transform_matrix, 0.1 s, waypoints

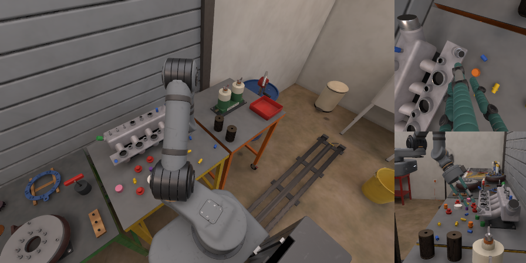R 573 -192 980, 58 -20 -79, -36 -93 -3, 41. Base. Camera 1 121 1717, 52 -40 -76, -61 -79 0
matrix: 0.732 -0.362 0.578 0.573 -0.300 -0.932 -0.203 -0.192 0.612 -0.025 -0.790 0.980; gripper: 0.041
base: 0.000 0.000 0.000

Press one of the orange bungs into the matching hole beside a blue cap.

matrix: 0.802 -0.294 0.520 0.566 -0.219 -0.954 -0.203 -0.194 0.556 0.049 -0.830 0.968
